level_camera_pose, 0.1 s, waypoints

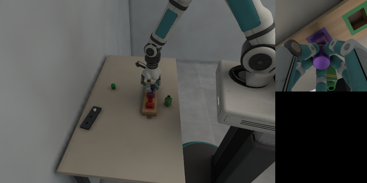R 66 675 750, 0 100 1, 100 0 -6, 23, tips 0 -18 148, 18 -6 146, 12 16 147, -12 17 147, -19 -6 147. Base. Camera 771, -1 68 73, 100 2 0
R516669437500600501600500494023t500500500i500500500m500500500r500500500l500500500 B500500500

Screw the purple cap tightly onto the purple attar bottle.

R516669437500600501600500494024i500501500m500501500l500499500
